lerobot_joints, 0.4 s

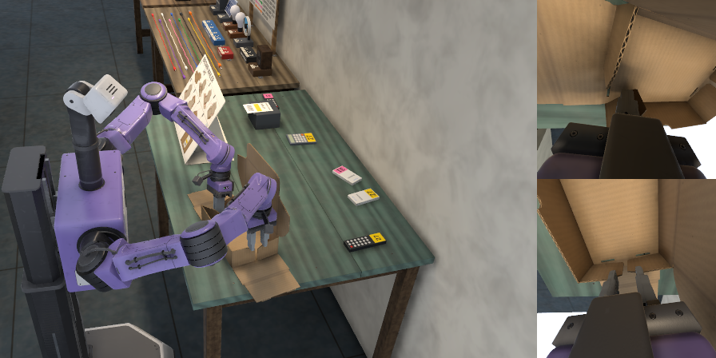R joints 122 25 62 93 -35 -91 -20, 508 -80 79, 1 0 -100, 97 26 1, 33. L joints 119 52 61 118 -42 -76 93, 422 122 39, -6 -31 -95, 28 -92 28, 0. Torso joints 601. Base. Camera 177 -1279 1229, 23 78 -59, 97 -23 7
{"right_j1.pos": 121.7, "right_j2.pos": 24.8, "right_j3.pos": 62.0, "right_j4.pos": 92.9, "right_j5.pos": -34.7, "right_j6.pos": -91.3, "right_j7.pos": -20.0, "right_grip.pos": 35, "left_j1.pos": 119.2, "left_j2.pos": 51.7, "left_j3.pos": 61.3, "left_j4.pos": 118.3, "left_j5.pos": -42.0, "left_j6.pos": -75.6, "left_j7.pos": 93.4, "left_grip.pos": 0, "t1.pos": 600.9, "forward.pos": 0.0, "left.pos": 0.0, "turn_left.pos": 0.0}

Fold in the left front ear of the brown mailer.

{"right_j1.pos": 120.4, "right_j2.pos": 24.4, "right_j3.pos": 61.5, "right_j4.pos": 92.6, "right_j5.pos": -35.4, "right_j6.pos": -90.5, "right_j7.pos": -20.5, "right_grip.pos": 39, "left_j1.pos": 118.9, "left_j2.pos": 49.1, "left_j3.pos": 62.9, "left_j4.pos": 121.4, "left_j5.pos": -44.5, "left_j6.pos": -72.6, "left_j7.pos": 98.3, "left_grip.pos": 0, "t1.pos": 599.3, "forward.pos": 0.0, "left.pos": 0.0, "turn_left.pos": 0.0}
